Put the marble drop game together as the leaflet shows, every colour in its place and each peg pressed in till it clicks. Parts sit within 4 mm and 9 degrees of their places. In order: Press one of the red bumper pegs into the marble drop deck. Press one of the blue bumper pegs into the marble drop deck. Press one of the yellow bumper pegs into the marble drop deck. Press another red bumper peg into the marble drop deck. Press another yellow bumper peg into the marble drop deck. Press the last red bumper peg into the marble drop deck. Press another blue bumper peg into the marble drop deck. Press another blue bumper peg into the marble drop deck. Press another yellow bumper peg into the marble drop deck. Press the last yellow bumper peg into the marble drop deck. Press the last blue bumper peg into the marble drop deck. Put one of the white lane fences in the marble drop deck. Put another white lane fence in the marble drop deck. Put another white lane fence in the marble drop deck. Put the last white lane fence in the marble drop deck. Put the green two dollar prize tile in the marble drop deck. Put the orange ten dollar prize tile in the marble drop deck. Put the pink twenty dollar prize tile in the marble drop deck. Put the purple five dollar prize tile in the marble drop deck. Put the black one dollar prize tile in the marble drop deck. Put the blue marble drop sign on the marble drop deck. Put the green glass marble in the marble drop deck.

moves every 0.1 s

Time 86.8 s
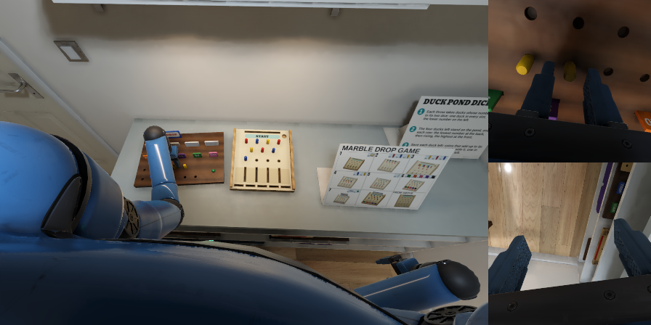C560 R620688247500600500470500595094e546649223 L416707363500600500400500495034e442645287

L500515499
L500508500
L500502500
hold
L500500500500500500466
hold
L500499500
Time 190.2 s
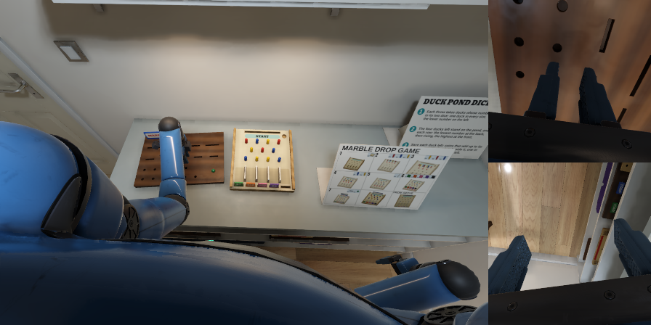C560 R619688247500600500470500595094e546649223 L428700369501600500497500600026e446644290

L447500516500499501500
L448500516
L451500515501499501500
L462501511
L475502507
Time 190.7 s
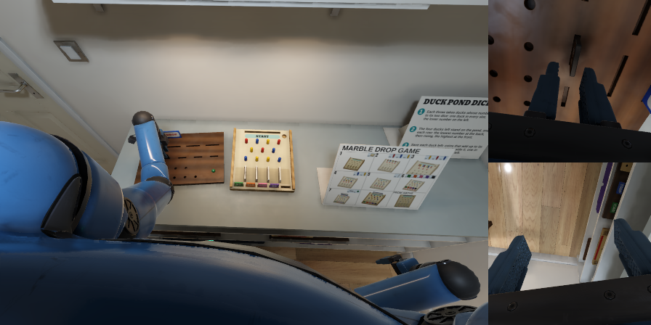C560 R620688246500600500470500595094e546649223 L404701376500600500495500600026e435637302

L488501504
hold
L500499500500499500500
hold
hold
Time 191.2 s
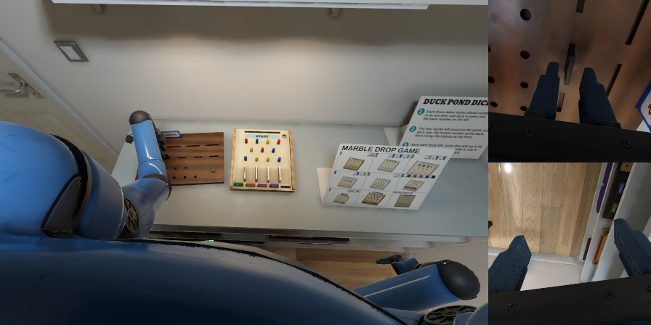C560 R619688247500600500470500595094e546649223 L402701377500600500495500600026e433636304

L500509500
L500517500
L501518500
L501515500
L500509500
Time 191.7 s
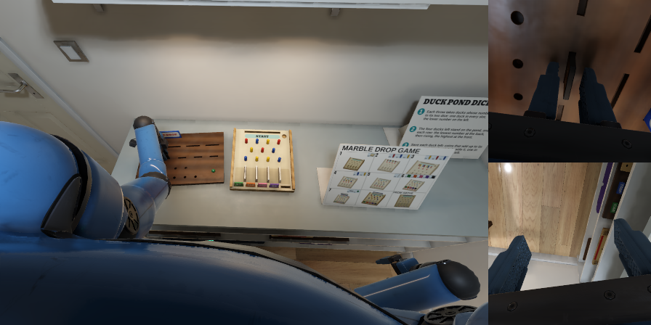C560 R620688246500600500470500595094e546649223 L402709377500600500495500600026e432635305

hold
hold
L500499499500500500474
hold
hold
hold
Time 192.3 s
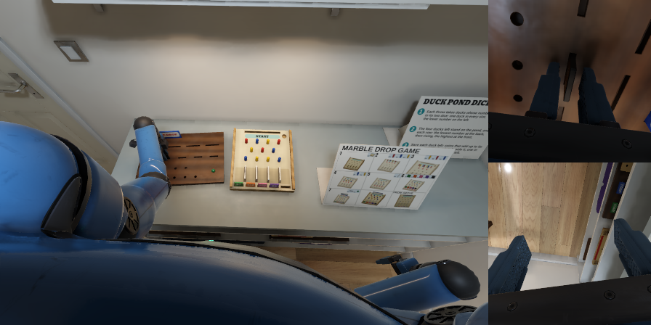C560 R620688247500600500470500595094e546649223 L402709377500600500495500600017e432635305

hold
L500500500
L500498500
L501489500
L504479499
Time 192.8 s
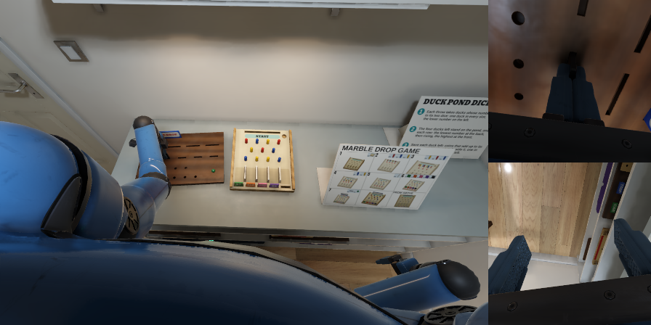C560 R620688247500600500470500595094e546649223 L402707377500600500495500600005e433635304

L520478494
L537483490500501500500
L547489487
L550494486
L552497486499501500500
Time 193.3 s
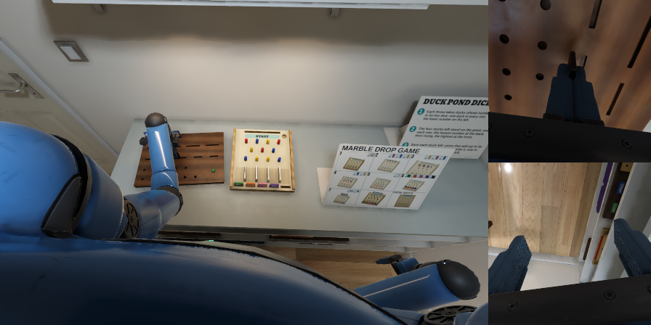C560 R619688247500600500470500595094e546649224 L421698372500600501495499600005e442642294

L551497486
L551497486500501499500
L551497486500501499500
L551497486
L551497486500501499500
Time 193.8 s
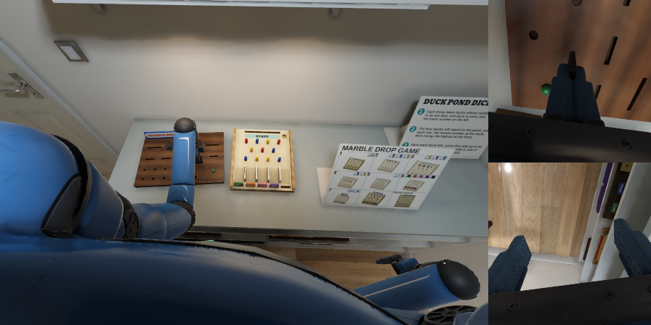C560 R620688247500600500470500595094e546649223 L449697364499600500497500600005e451646284

L551497486
L551497486500501500500
L551497486499502500500
L551496486
L550496487500501499500
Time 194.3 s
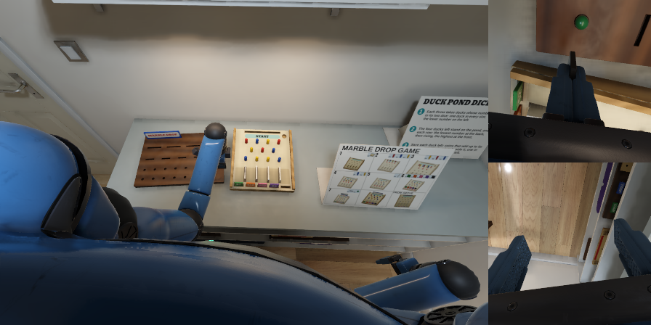C560 R620688247500600500470500595094e546649223 L477695356499600500499500600005e458647280

L550497486500501499500
L551497486500501499500
L551498486
L551499487500501499500
L551499487
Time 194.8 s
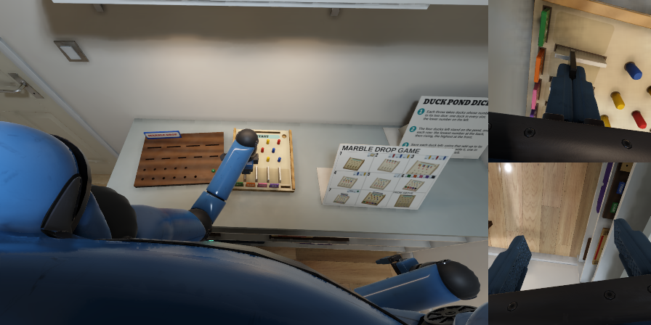C560 R620688247500600500470500595094e546649223 L505694349500600501501499600005e465646280

L551499486499501500500
L551499486499502500500
L551499487
L550499487
L549501487500501499500
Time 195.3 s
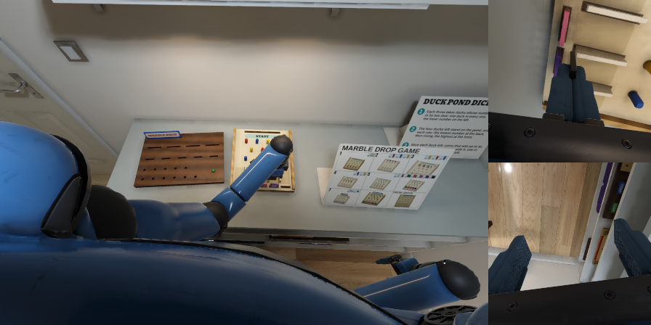C560 R619688247500600500470500595094e546649223 L533694341499600500503500600005e478642284

L545505488
L530509491
L515511496
L505508499
L501502500
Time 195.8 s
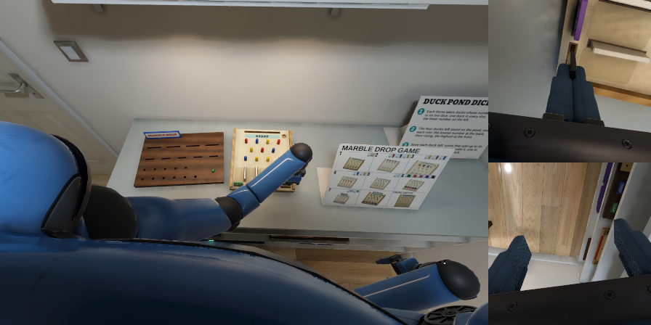C560 R619688247500600500470500595094e546649223 L547698337500600500504500600005e485639286

hold
hold
L501506500500501500500
L501512501
L500513501
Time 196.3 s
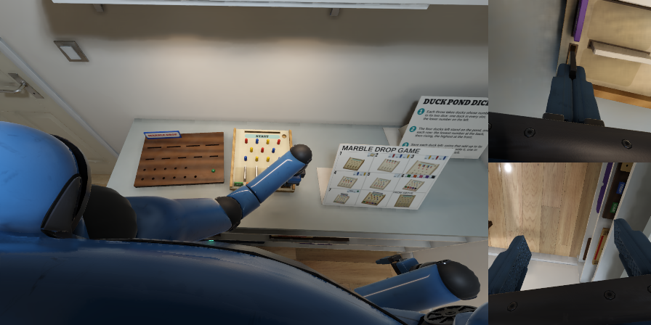C560 R619688247500600500470500595094e546649224 L548701337500600500505500600005e486639287

L500511501501500500500
L500511500
L499511499
L500511500
L500511500
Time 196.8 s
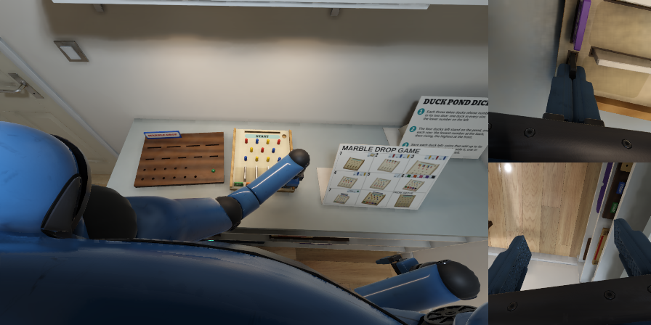C560 R620688247500600500470500595094e546649224 L548707337500600500505500600005e486638287

L500507500
hold
hold
L500500500
hold
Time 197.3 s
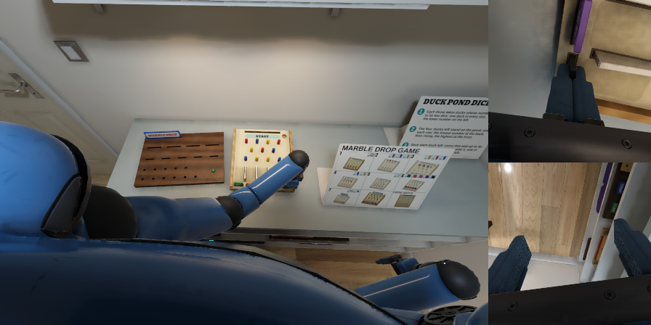C560 R620688247500600500470500595094e546649223 L548708337500600501505499600005e486638287

hold
hold
hold
hold
hold
hold
L500500500500500500517
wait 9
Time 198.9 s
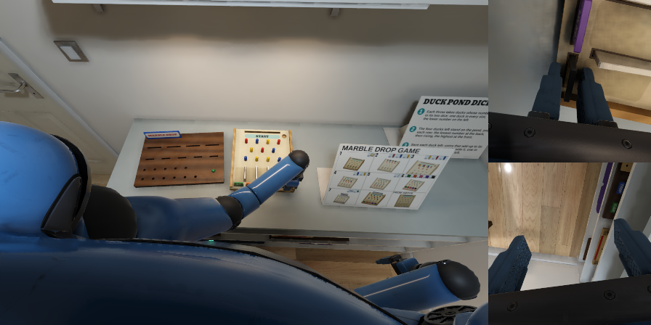C560 R619688247500600500470500595094e546650223 L548708337500600501505500600022e486638287

L500497500
L499488500
L496479501500500500504
L484473507501500501500
L471473514502499502500
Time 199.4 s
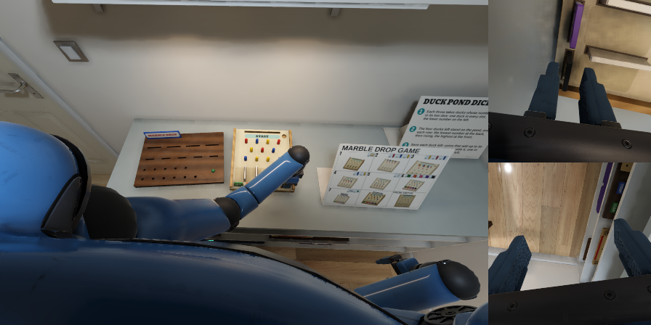C560 R619688247500600500470500595094e546649223 L545700339500600501505499600026e484640286

L460482520503499502500
L453492523504499502500
L451497524504499502500
L452497523504499503500
L452496523505498503500
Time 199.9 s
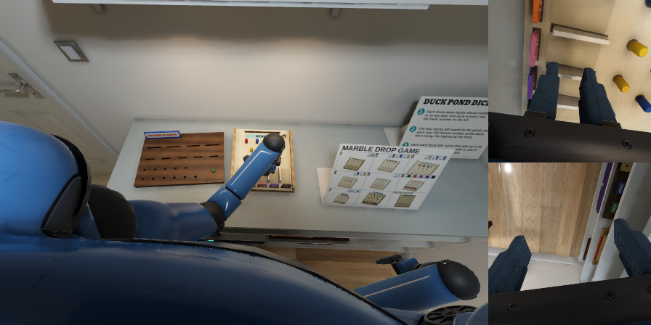C560 R620688246500600500470500595094e546649223 L520694351496600508503492600026e473644284

L452496523505498503500
L451497523504499503500
L452496524504499503500
L452496524505499503500
L452496524505499503500
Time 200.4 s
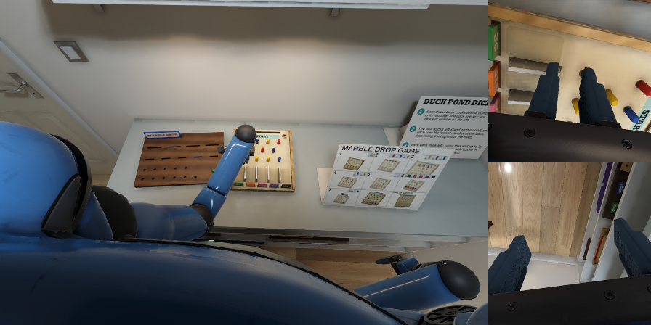C560 R620688247500600500470500595094e546649223 L494692364491598516501484599026e464646283

L452496523504498502500
L452496523504499502500
L452496523505499503500
L452496523505498503500
L452496523504498503500
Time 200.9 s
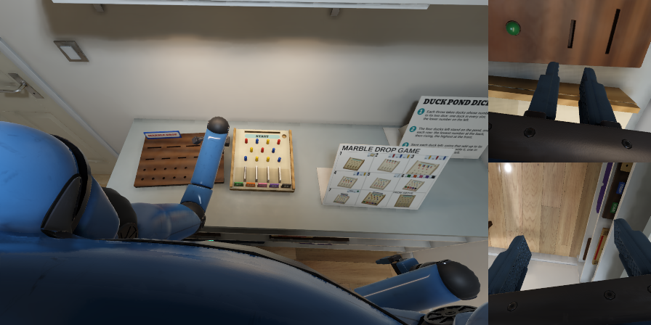C560 R620688247500600500470500595094e546649223 L467690376487596524499476597026e458646285

L452496524504499503500
L452496524505499503500
L453495523505499503500
L455495522504499503500
L459496520504499502500
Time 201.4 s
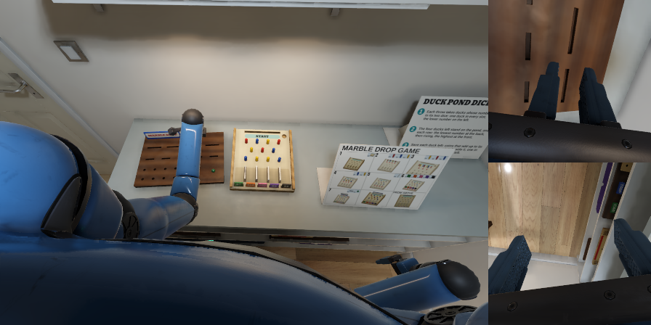C560 R620688247500600500470500595094e546649223 L441688389482593531498469595026e452644292

L469497515503499502500
L481498509
L492499504
hold
L501499500501500500500
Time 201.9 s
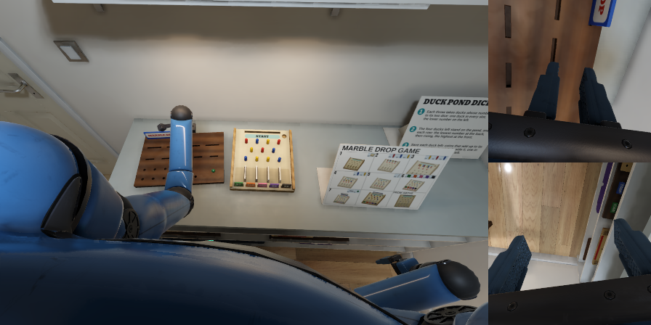C560 R620688247500600500470500595094e546649223 L431688394480592533498466594026e449642295

hold
hold
R500502500
R500505500e500505500 Le500505501
R500507500e500509500 L500499500e500509501
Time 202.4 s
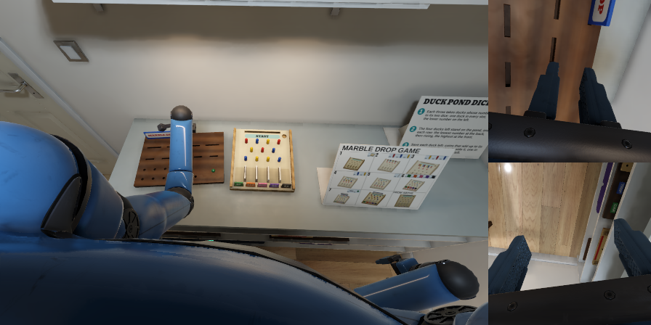C560 R620688247500600500470500595094e546649223 L432687394480592533498466594026e449642295

R500509500e500512500 Le500511502
R500512500e500513500 Le500512502
R500515500e500515500 Le500514503
R500517500e500517500 Le500516504
R500519500e500519500 L500499500e500517504
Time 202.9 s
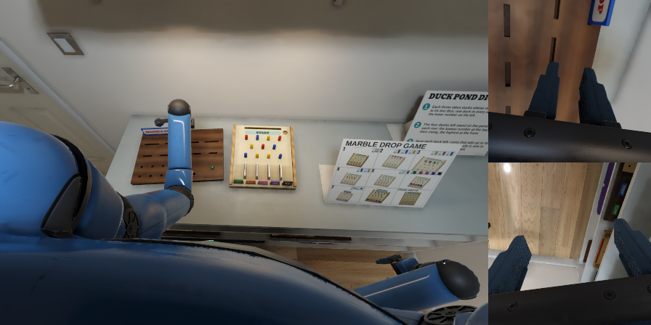C560 R620688247500600500470500595094e546649223 L432679394480592533498465594026e449642296

R500520499e500520500 Le500518505
R500520499e500520500 Le500518506
R500520500e500520500 Le500517506
R500520500e500520500 Le500517506
R500519500e500520500 Le500517507
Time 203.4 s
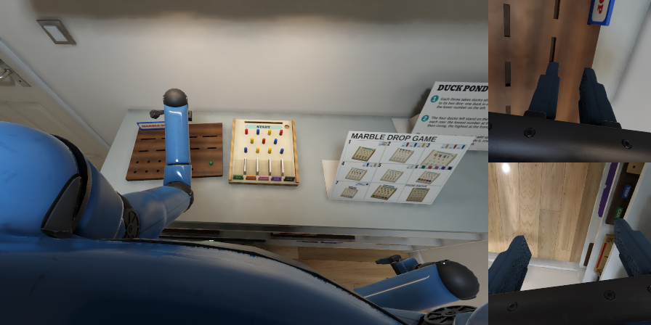C560 R620688246500600500470500595094e546649223 L432668394480592534498465594026e449640299

R500518500e500520500 Le500517507
R500517500e500519500 L500500500e500515507
R500515500e500516500 Le500513506
R500513500e500513500 Le500510505
R500510500e500510500 Le500508504
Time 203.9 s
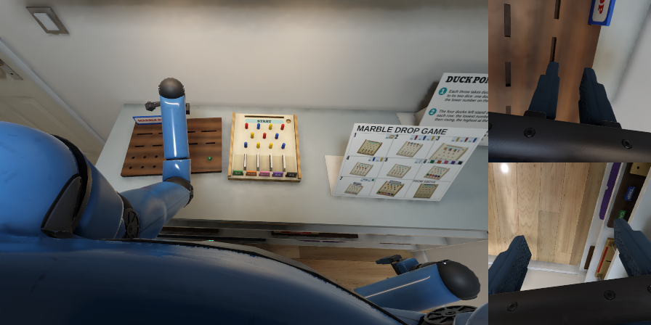C560 R620688246500600500470500595094e546649223 L432658394480592533498466594026e449639302

R500507500e500508500
R500504500e500505500 L500501500
R500502500
hold
hold
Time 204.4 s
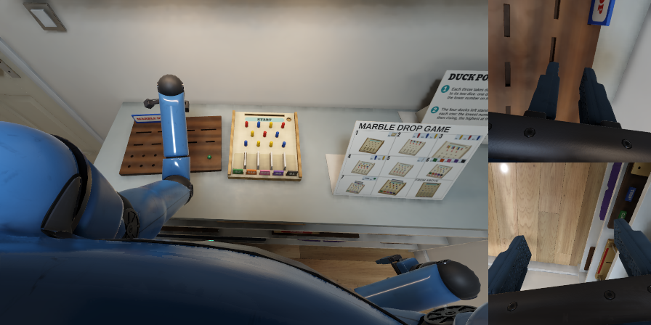C560 R620688247500600500470500595094e546649223 L432656394480592533498466594026e449638303

L489502503498499500500
L478503508495499500500
L466504514493499500500
L458506517490499500500
L454506518488499500500
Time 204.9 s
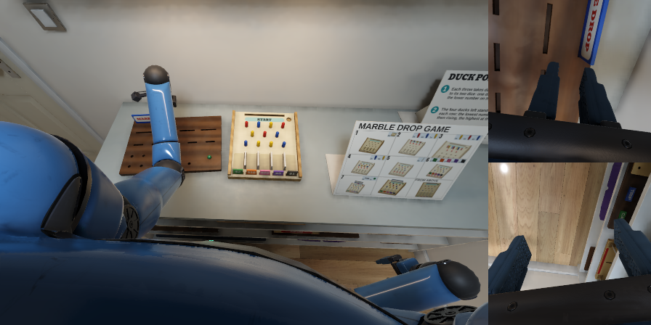C560 R620688247500600500470500595094e546649223 L415659400480596520496479598026e443631313

L454506518488499501500
L457506516489499501500
L461505515490499500500
L469506512492499500500
L479509508494499500500
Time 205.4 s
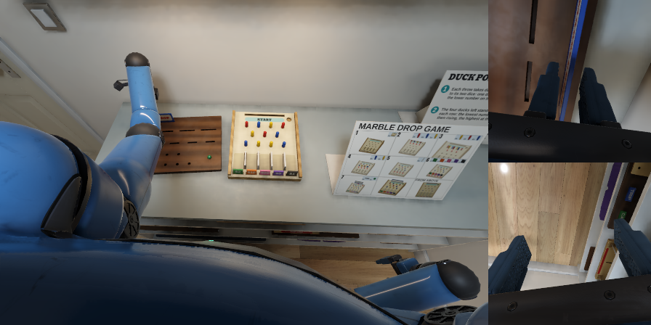C560 R620688247500600500470500595094e546649223 L395663408479598501495498600026e431611330

L490508503496499500500
L497502501
hold
hold
L500509500
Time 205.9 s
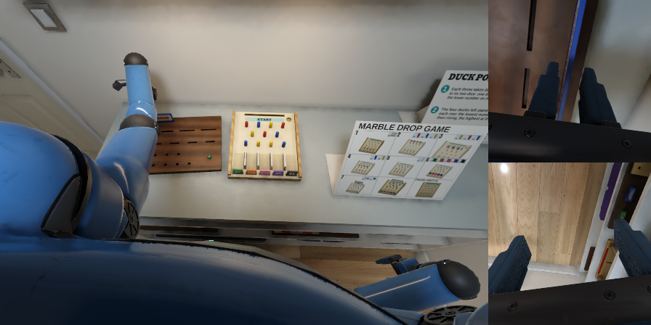C560 R619688247500600500470500595094e546650224 L393664409479598499494500600026e429605334

L500518500501501500500
L500520500
L501517500
L501509500
L500502500
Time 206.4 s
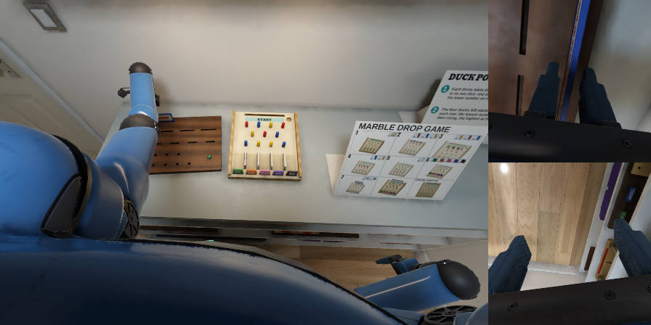C560 R620688247500600500470500595094e546649223 L393672409479598499495500600026e429605333

hold
L500499500500500501474
hold
L500500500500500500500
hold
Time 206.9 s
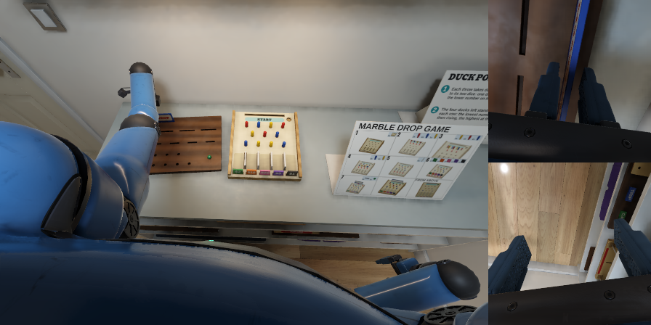C560 R620688247500600500470500595094e546649223 L393672409479598499495500600017e429605333

hold
hold
hold
hold
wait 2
L501488500
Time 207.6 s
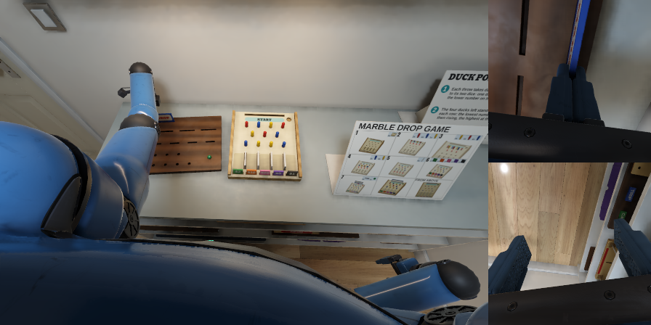C560 R620688247500600500470500595094e546649223 L393672409479598499495500600005e429605334

L503475500
L511464502500501500500
L520457503500502500500
L526455504499502500500
L529457504499503500500
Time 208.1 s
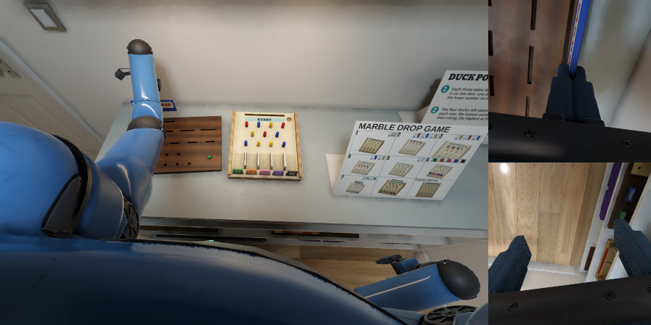C560 R620688247500600500470500595094e546650223 L402651411479598500498499600005e433607334

L530459505
L529461505500502499500
L521469504
L514481502499501500500
L507491501
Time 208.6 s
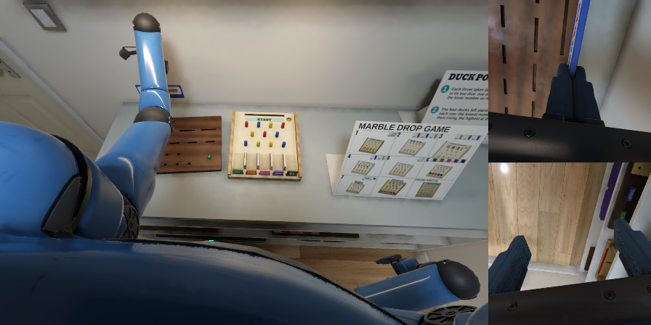C560 R619688247500600500470500595094e546649223 L414635413479598500501500600005e439603337

hold
hold
hold
L500499499
B501498500
B502491500
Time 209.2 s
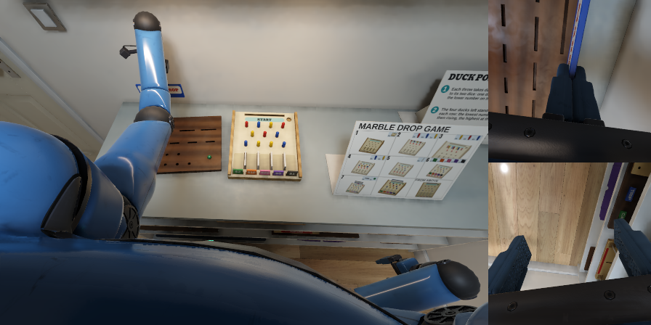C560 R620688247500600500470500595094e546649223 L414635413479598500501500600005e439602338

B505482500
B508472500
B510463499
B512455499
B514449499
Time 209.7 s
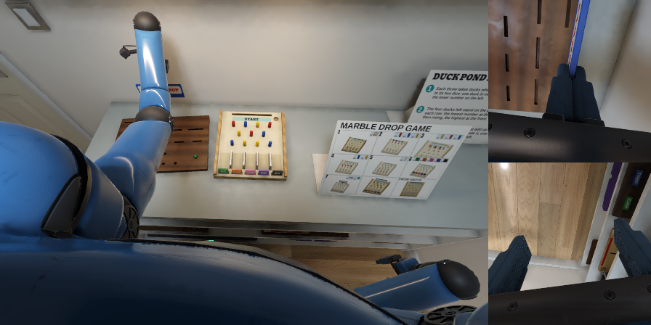C560 R620688246500600500470500595094e546649223 L414635413479598500501500600005e439602338

B515444500
B516440500
B517436499
B518435499
B518436499
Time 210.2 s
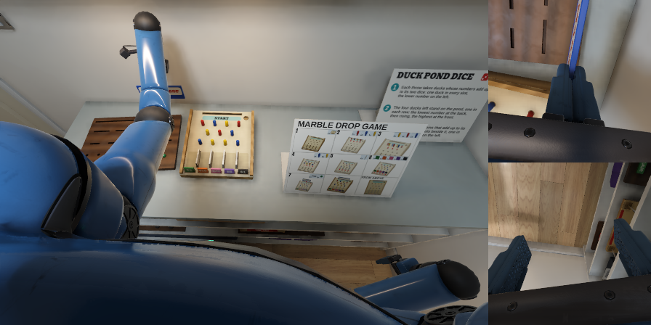C560 R620688247500600500470500595094e546649223 L414635413479598500501500600005e439602338

B517438499
B516440499
B515445500
B513451500
B511458499
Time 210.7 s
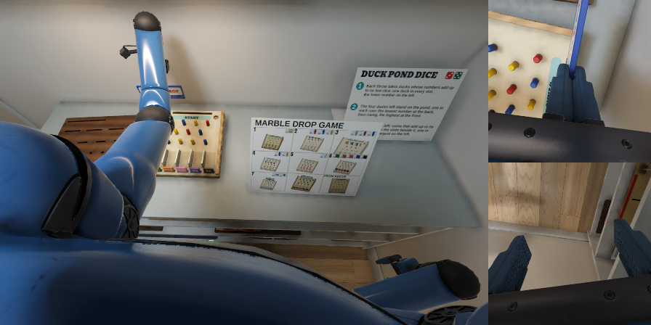C560 R619688247499600500470500595094e545649223 L414634413479598500501500600005e438602338

B509465499
B507474500
B505483500
hold
hold
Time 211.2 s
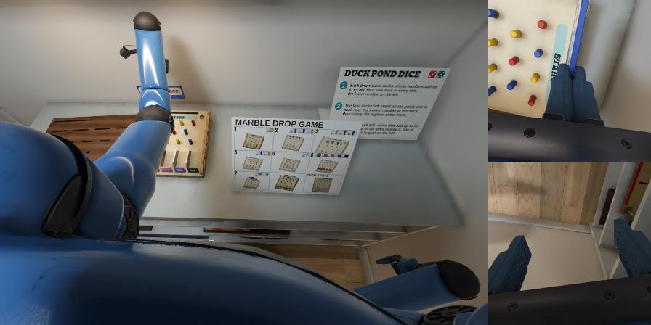C560 R619688247499600500470500595094e545649223 L414634413479598500501500600005e438602338

hold
hold
hold
hold
hold
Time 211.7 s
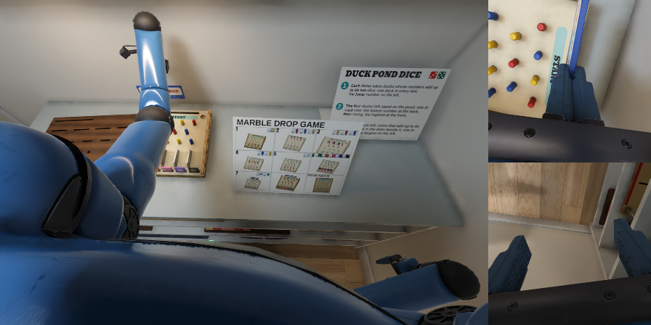C560 R619688247500600500470500595094e546649223 L414635413479598500501500600005e439602338

hold
hold
hold
hold
R501497500 L501500500
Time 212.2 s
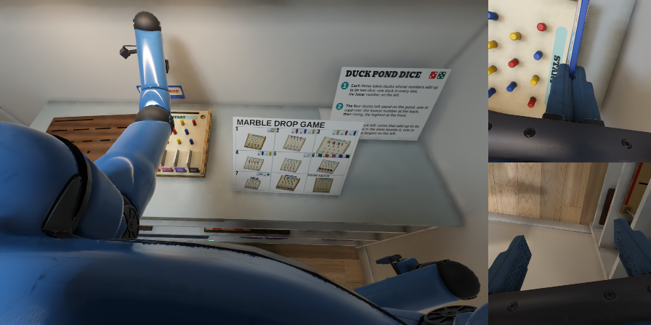C560 R620688247500600500470500595094e546649223 L414635413479598500501500600005e439602338

R500493500e500493500 Le500496498
R500489500e499487500 Le501492497
R500487499e499485500 Le500491497
R500489499e500488500 L500499499e500493497
R500492500e500492500 Le500495498
